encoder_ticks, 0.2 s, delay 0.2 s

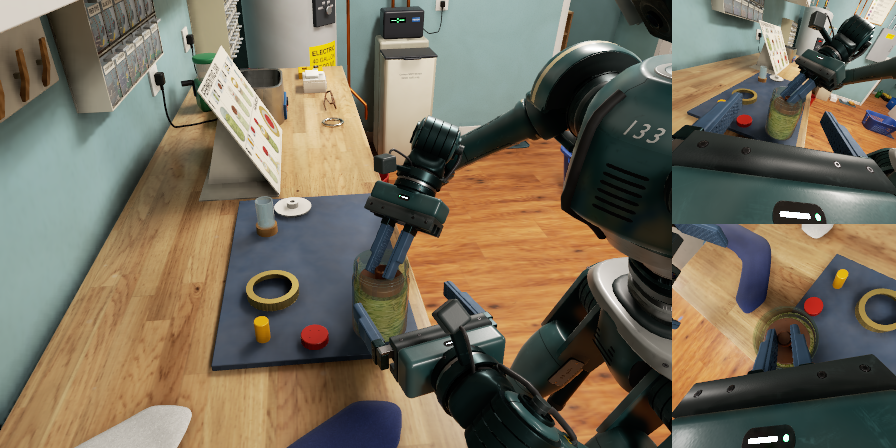R joints 50 22 -51 124 -135 87 26, 427 23 130, 44 52 -73, 77 -64 0, 19. L joints 8 23 10 119 -79 79 -49, 412 150 171, 27 -96 -9, -96 -27 1, 110. Torso joints 431. Base. Camera 510 609 578, -3 -85 -53, -100 5 -2
2613,2300,1463,3464,511,3033,2340,19,2142,2314,2163,3397,1150,2943,1491,110,431,0,0,2048

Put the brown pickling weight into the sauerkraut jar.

2614,2299,1464,3461,516,3035,2340,34,2142,2314,2163,3397,1150,2943,1491,110,431,0,0,2048
